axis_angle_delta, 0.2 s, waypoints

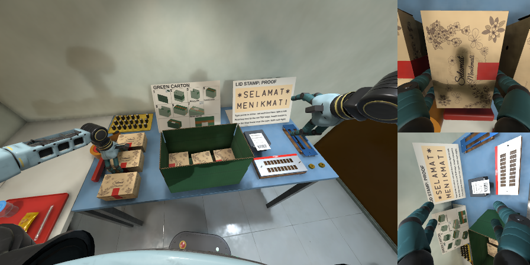R 497 -298 372, 64 4 -77, -76 -4 -64, 104, tips 18 -60 131, 19 60 131, -19 60 131, -19 -60 131. L 429 445 60, 0 -1 -100, -97 -23 0, 97, tips 18 56 131, 19 -57 131, -19 -57 131, -19 57 131. Base. Head 6 49. Camera 130 8 671, 66 6 -75, 10 -100 0

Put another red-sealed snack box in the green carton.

right position: 0.0 0.0 0.0; gripper: 10.4; index: 0.0 0.0 0.1; middle: 0.0 0.0 0.1; ring: 0.0 0.0 0.0
left position: 0.0 0.0 -0.1; rotation: 0.25 -0.97 -0.01 0.2; gripper: 8.1; thumb: 0.0 -1.4 0.3; index: 0.0 2.1 0.4; middle: 0.0 2.1 0.4; ring: 0.0 -2.0 0.4
base: 0.0 0.0 0.0
head: 0.1 0.0
